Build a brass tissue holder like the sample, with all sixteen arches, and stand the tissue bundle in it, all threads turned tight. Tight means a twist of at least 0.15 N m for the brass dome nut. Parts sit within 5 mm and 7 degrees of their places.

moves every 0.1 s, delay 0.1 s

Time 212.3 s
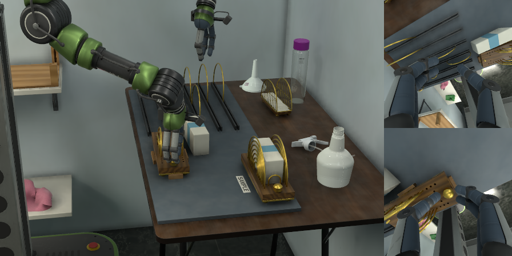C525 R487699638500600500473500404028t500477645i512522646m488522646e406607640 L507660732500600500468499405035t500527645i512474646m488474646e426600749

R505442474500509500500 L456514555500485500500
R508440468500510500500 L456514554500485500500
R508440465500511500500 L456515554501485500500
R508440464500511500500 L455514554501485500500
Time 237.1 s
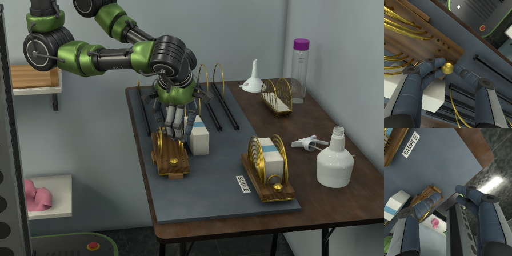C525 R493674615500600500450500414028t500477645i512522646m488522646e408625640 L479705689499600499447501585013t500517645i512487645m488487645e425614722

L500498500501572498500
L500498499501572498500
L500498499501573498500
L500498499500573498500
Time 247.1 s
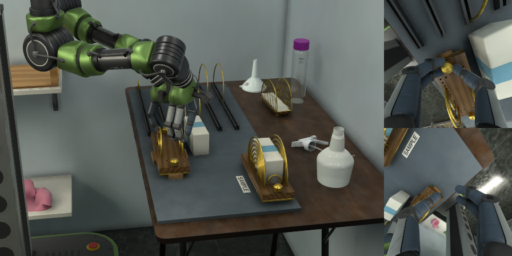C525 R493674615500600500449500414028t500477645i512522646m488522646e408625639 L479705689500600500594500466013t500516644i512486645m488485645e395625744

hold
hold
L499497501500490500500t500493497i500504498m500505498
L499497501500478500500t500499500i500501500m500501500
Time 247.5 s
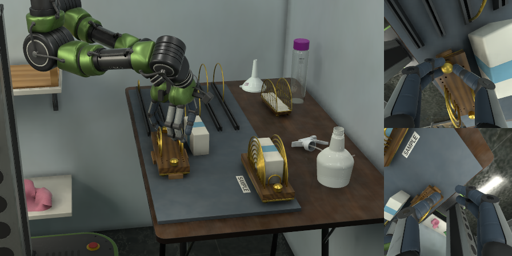C525 R493674615500600500449500414028t500477645i512522646m488522646e408625639 L479704689500600500594500466013t500516644i512486645m488485645e395625744

L499497500500462500500t500501500i500499500m500499500
L499497500500450500500t500502500i500497500m500498500
L499498500500440499500t500502500m500498500
L499500500501434499500m500498500
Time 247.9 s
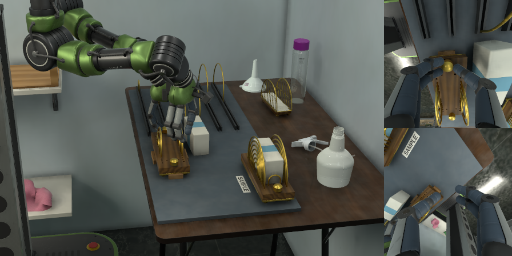C525 R493674615500600500449500414028t500477645i512522646m488522646e408625639 L479703689499600499600501507018t500519645i512484646m488483645e397625742

L500500500501430499500i500499500
L501499500501428499500t500500499
L500499500501428500500
L500498501501428500500
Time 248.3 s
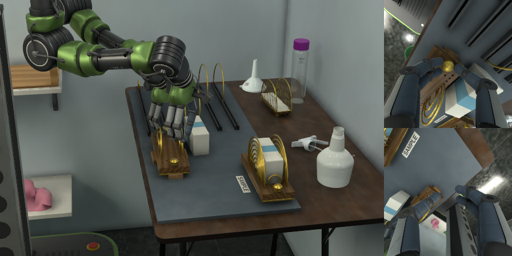C525 R493674615500600500449500414028t500477645i512522646m488522646e408625639 L479704689500600499566501575021t500520644i512483645m488482646e405623734

L499499501501428500500
L499499501501428500500t500499500
L499499502501428501500
L499498502500428501500
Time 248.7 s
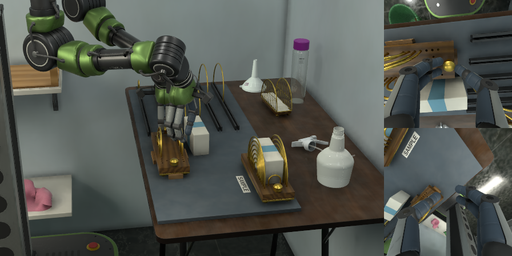C525 R493674615500600500449500414028t500477645i512522646m488522646e408625639 L480704689501600500492501600022t500521644i512483645m488482646e417618724

L499498501500429501500t500498500
L499498501500429501500
L499499501501429501500t500497500
L500499501500428501500
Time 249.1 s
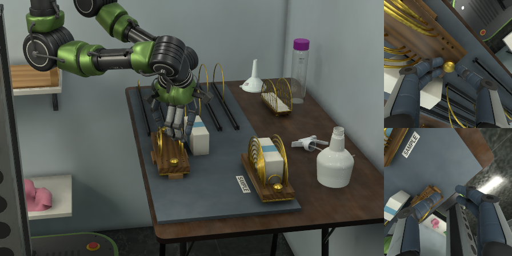C525 R493674615500600500449500414028t500477645i512522646m488522646e408625639 L479704689501600500423501563022t500521645i512483645m488482646e426614722

L500499501500428501500
L499499501500428500500t500496499
L499499501500428500500
L499499501500428500500t500496498
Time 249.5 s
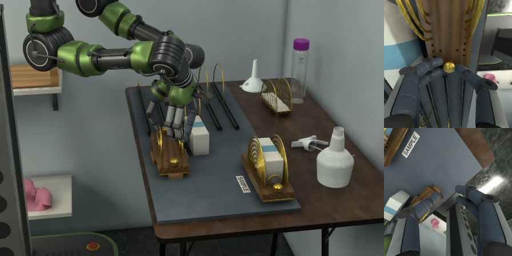C525 R493674615500600500449500414028t500477645i512522646m488522646e408625639 L479704689500600501401500488022t500521645i512483645m488482646e427615728

L499499501499428500500t500496498
L499499501499428500500
L499499501499428500500
L499499501499428499500
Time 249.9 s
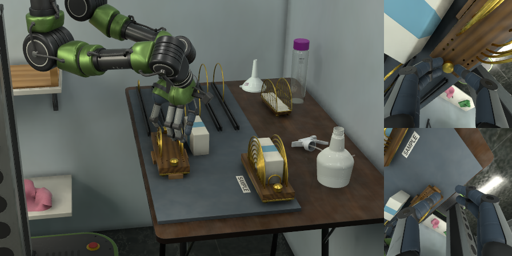C525 R493674615500600500449500414028t500477645i512522646m488522646e408625639 L479704689500600501440501420020t500519644i512483645m488482646e417620736

L499499501499428499500
L498500501499429499500
L498499501499432499500
L499499501499437499500t500499500
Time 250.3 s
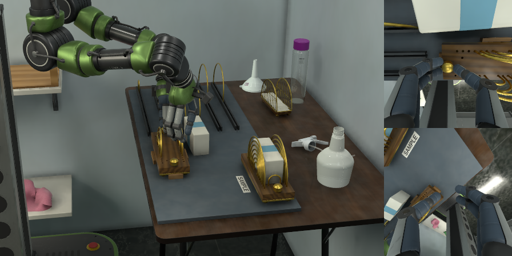C525 R493674615500600500449500414028t500477645i512522646m488522646e408625639 L480704689499600501516501401019t500518644i512483645m488482646e404624742

L499499500499444498500
L500499500499453498500
L499499499499468499500t500500501
hold
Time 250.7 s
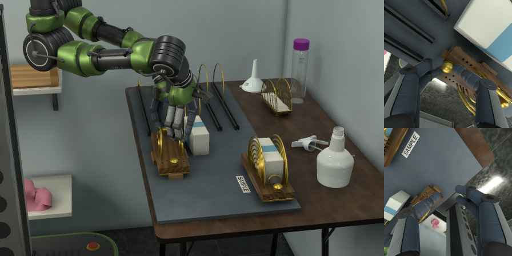C525 R493674615500600500449500414028t500477645i512522646m488522646e408625639 L480704690500600500570500428019t500518644i512483645m488482646e396625745

hold
Lt500501500
hold
hold
L498500501501508500500t500497501i500502501m500503501
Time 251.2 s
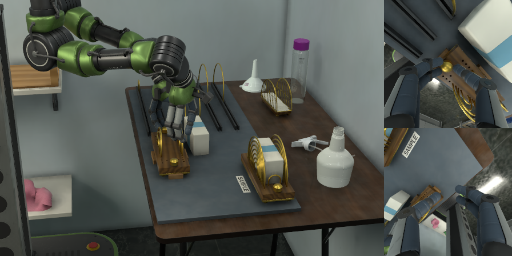C525 R493674615500600500449500414028t500477645i512522646m488522646e408625639 L480703689500600499576500435020t500519644i512483645m488481646e395625745

L497500501501516500500t500497501
L497500501500528500500m500503501
L498500501500537500500t500496498i500502499m500502499
L499500501499546500500t500490495i500506497m500506497
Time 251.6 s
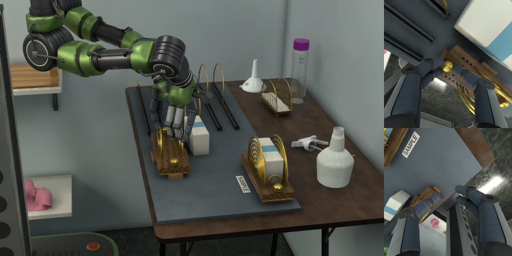C525 R493674615500600500449500414028t500477645i512522646m488522646e408625639 L479703689500600500562500422017t500518646i512484646m488484647e396625745

L499500501499553500500t500487494i500508496m500508496
L499500501499560500500
L499499501499565500500t500487495m500508497
L499499501499569500500t500486495i500507498m500509497
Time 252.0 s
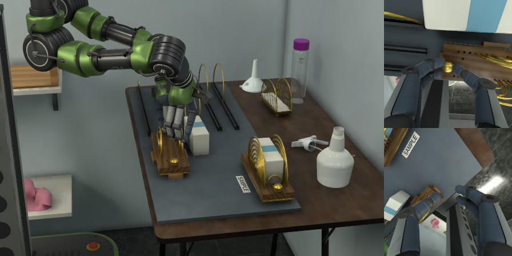C525 R493674615500600500449500414028t500477645i512522646m488522646e408625639 L479704689500600501508501400014t500517644i512487644m488485645e401624743

L499499501500571501500
L499499501500572501500
L499499501500572501500
L500499502500571501500
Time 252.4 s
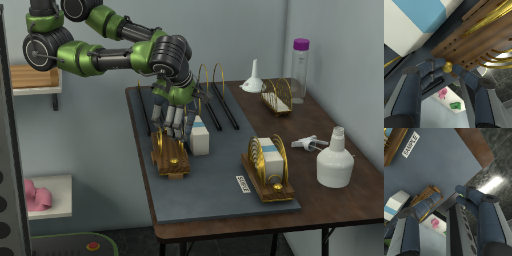C525 R493674615500600500449500414028t500477645i512522646m488522646e408625639 L479704689501600500435501424013t500516644i512487645m488485645e414621738

L500499502500571501500
L500499502501571501500
L500499501501572500500
L500499501501572500500
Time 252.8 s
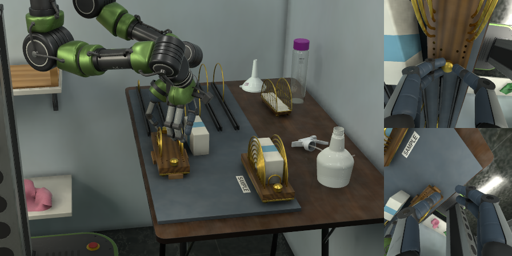C525 R493674615500600500449500414028t500477645i512522646m488522646e408625639 L479704689500600499400500493013t500516644i512487645m488486645e425616730

L500499501501572500500
L500499501501571500500
L501499500501571499500
L501499500501572499500
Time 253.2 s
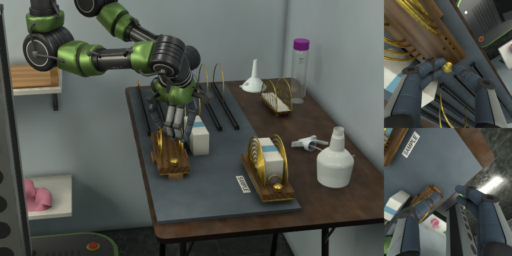C525 R493674615500600500450500414028t500477645i512522646m488522646e408625639 L479704689500600499425501566013t500516644i512487645m488486645e427614724

L500499500501572499500
L500499500501572499500
L500499500501572498500
L500500500501572498500
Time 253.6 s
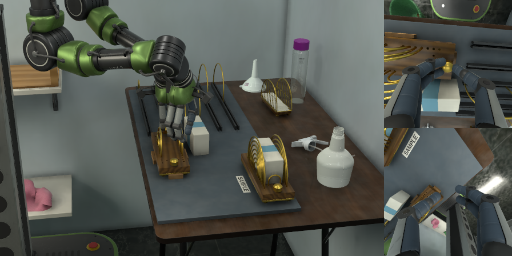C525 R493674615500600500450500414028t500477645i512522646m488522646e408625640 L479704690499600499495501600013t500517644i512488644m488486645e419617724

L500500499500572498500
L500500499500572498500t500487495i500504499m500508497
L499500499500572498500
L499500499500571498500
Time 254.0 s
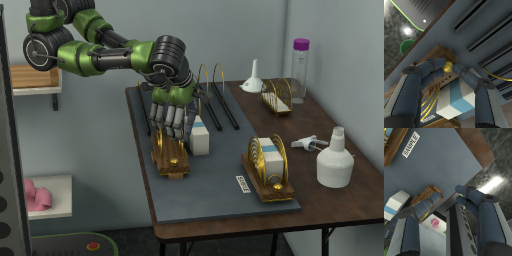C525 R493674615500600500449500414028t500477645i512522646m488522646e408625639 L479704690499600500568501574013t500517644i512488645m488486645e408622731

L499500499499568498500
L499500499499562499500t500491496i500502499m500505498
L499500500499556499500t500495499i500499501m500502500
L499500500499548498500t500497499i500497501m500499500
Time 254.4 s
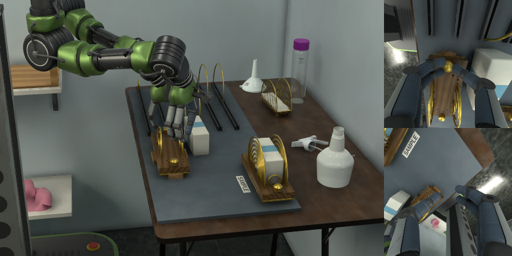C525 R493674615500600500449500414028t500477645i512522646m488522646e408625639 L479704689498600500600501509013t500517644i512488645m488486645e399625740

L499500500499539498500
L499500500499526498500i500499500
Lt500496499
Li500501500m500501500
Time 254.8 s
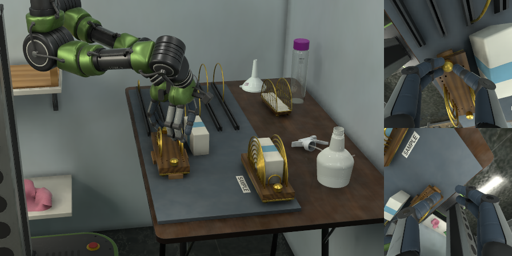C525 R493674615500600500449500414028t500477645i512522646m488522646e408625639 L479704689500600500595500468015t500517644i512485646m488485645e395625744

hold
Li500502500
Lm500502500
L498500501500494500500t500498500i500501500m500501500
L498500501500484500500t500499500i500499500m500499500
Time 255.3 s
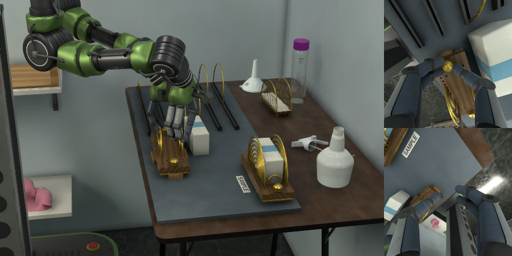C525 R493674615500600500449500414028t500477645i512522646m488522646e408625639 L479703689500600500594500466015t500517645i512485646m488485646e395625744

L498500500500471501500t500501500i500498500m500498500
L498500500500457501500t500503500i500496500m500497500
L499500500500446500500m500497500
L500500500500437499500
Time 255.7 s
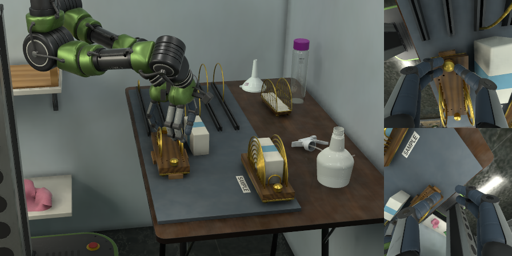C525 R493674615500600500449500414028t500477645i512522646m488522646e408625639 L479704689499600500600501498021t500521645i512483646m488483646e396625743

L501499500500432499500t500499499
L501498500501429499500
L501498500501428499500
L500498500501428499500
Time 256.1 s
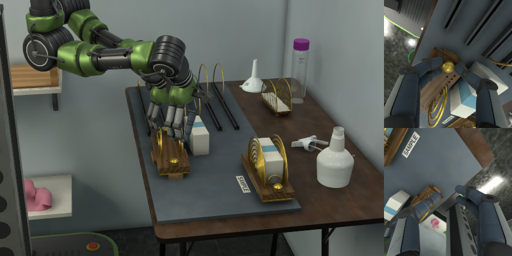C525 R493674615500600500449500414028t500477645i512522646m488522646e408625639 L479704689499600499574501567022t500521645i512481646m488481646e404623735

L500498500501428500500
L499498501501429500500
L499498501501429501500
L499499502501429501500
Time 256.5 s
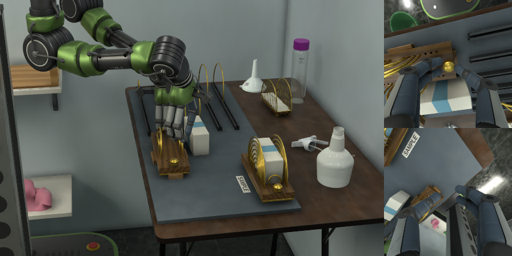C525 R493674615500600500449500414028t500477645i512522646m488522646e408625639 L479704689501600499503501600023t500521644i512481646m488481646e415619726

L500499501500428501500
L500499501500428500500
L500498501500428500500t500499500
L499499502500429501500
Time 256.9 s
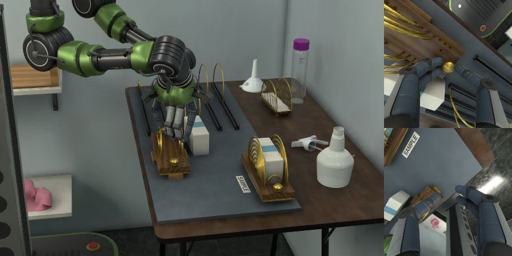C525 R493674615500600500449500414028t500477645i512522646m488522646e408625639 L479704689501600500430501571023t500521644i512481646m488481646e425614722

L499499502500429501500
L499499502500429501500
L499499501500428501500
L498499501500428501500
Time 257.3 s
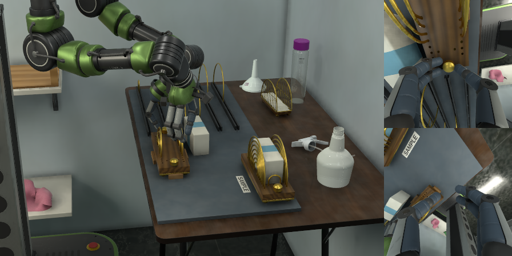C525 R493674615500600500449500414028t500477645i512522646m488522646e408625640 L479704689501600501400501500022t500521645i512481646m488481646e427615727

L498499501499428501500
L498499501499429500500
L498499501499434500500
L498499501499442500500
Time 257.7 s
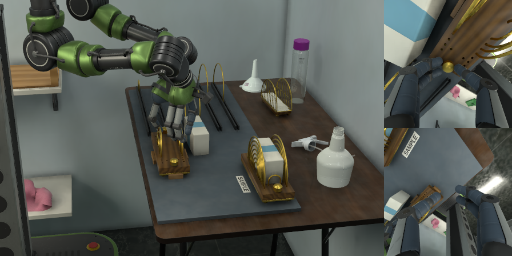C525 R493674615500600500449500414028t500477645i512522646m488522646e408625639 L479704689500600501431501428022t500521645i512481646m488481646e418620735

L498499501499457500500
L498499500499474500500
Li500499500m500499500
Lt500501500i500498500m500498500
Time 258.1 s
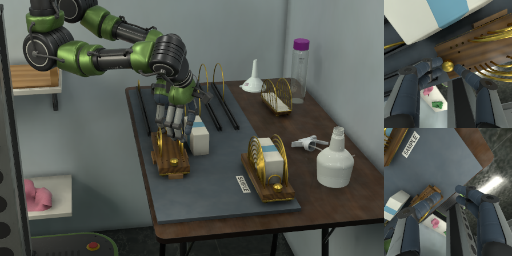C525 R493674615500600500449500414028t500477645i512522646m488522646e408625639 L479703689500600500470500404022t500520645i512481646m488481646e409623740

L499500501t500502501m500498501
Lm500498501
Li500499501
hold
L499500501
L499501501
hold
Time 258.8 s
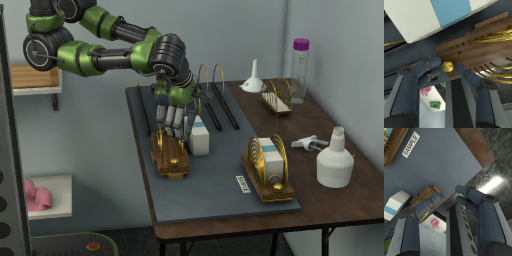C525 R493674615500600500449500414028t500477645i512522646m488522646e408625639 L479704689500600500472500404026t500522646i512479647m488479647e408623740

L499501501
hold
hold
hold
L499499500500508500500t500495500i500506500m500505500
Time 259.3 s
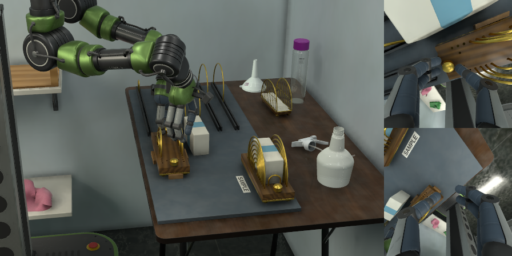C525 R493674615500600500449500414028t500477645i512522646m488522646e408625639 L479704689500600500472500404026t500522646i512479647m488479647e408623740

L499499499500517500500
L500499499500529500500t500495500m500505500
L500500500500539500500t500497499i500502499m500502499
L500500501500550500500t500493497i500504498m500504498
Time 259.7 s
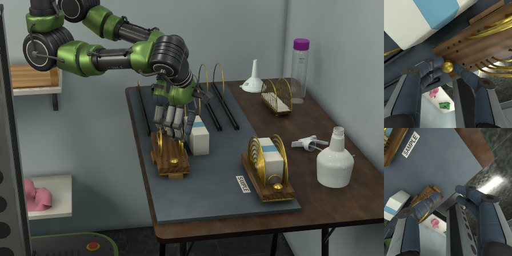C525 R493674615500600500449500414028t500477645i512522646m488522646e408625639 L479704689500600500453500412018t500519646i512484647m488483647e411622739

L499499501500558500500t500490495i500506497m500506497
L499499501500564500500t500489495i500506497
L499498501500567500500t500487495i500507497m500508497
L499498501501569501500t500487495
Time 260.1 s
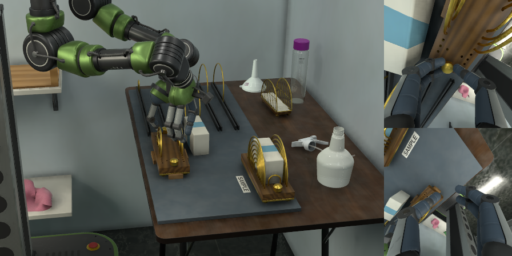C525 R493674615500600500449500414028t500477645i512522646m488522646e408625639 L479705689501600500409500458015t500517644i512487645m488485646e421619733

L500498501501570501500t500486495i500508498m500510497
L500498501501570501500
L500498501501570500500
L500498501501569500500i500507497
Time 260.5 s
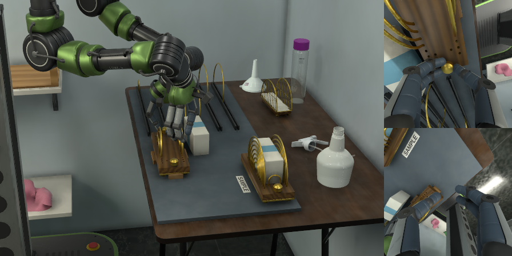C525 R493674615500600500449500414028t500477645i512522646m488522646e408625639 L479705689500600500406500533014t500517645i512487645m488485646e428614726

L500498501501569500500
L500498501500570500500
L500498500500570499500
L501498500500570499500
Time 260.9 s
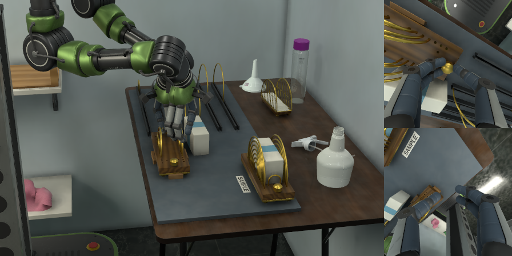C525 R493674615500600500450500414028t500477645i512522646m488522646e408625640 L479705689499600500456500590014t500517645i512488645m488485646e425614722

L501498500500570499500
L501498499500570499500
L500498499500571498500
L500498499500571498500
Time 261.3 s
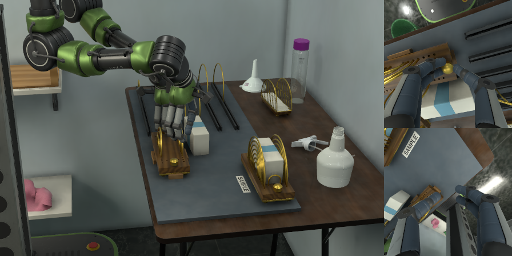C525 R493674616500600500450500414028t500477645i512522646m488522646e408625640 L479705690498600500531501595014t500517645i512488645m488485646e415619726

L500498499499570498500
L500498498499569498500
L500498498499567498500
L499498498499562498500
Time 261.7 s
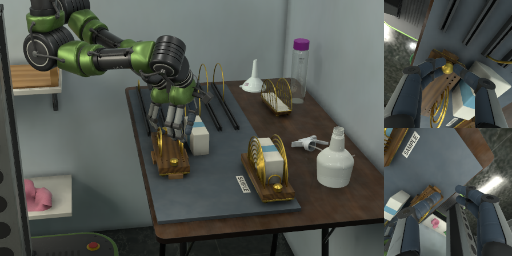C525 R493674616500600500449500414028t500477645i512522646m488522646e408625639 L479705690499600501589501546014t500517645i512488645m488485646e404623736

L499498498498556499500
L499498498498548499500
L499498498498539499500
L499497498498525498500
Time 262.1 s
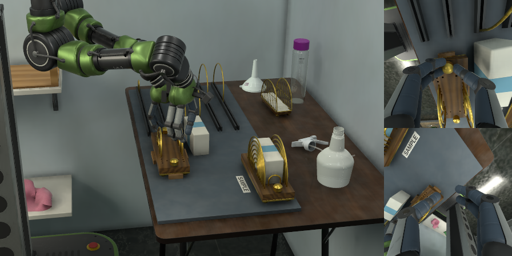C525 R494674615500600500449500414028t500477645i512522646m488522646e408625639 L479705690499600501599501486014t500517645i512488645m488485646e397625742

hold
hold
hold
L499498499499501500500
